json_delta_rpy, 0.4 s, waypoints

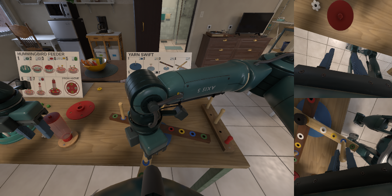R 268 13 1033, 1 0 -100, -86 -51 -1, 17. L 296 351 1042, 0 0 -100, 10 -100 0, 48. Base. Camera 114 3 1354, 77 3 -64, 4 -100 0

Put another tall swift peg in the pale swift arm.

{"right": {"position": {"x": -0.2, "y": 0.4, "z": -14.9}, "grip": 0.00}, "left": {"position": {"x": 0.0, "y": -0.1, "z": 0.0}}}
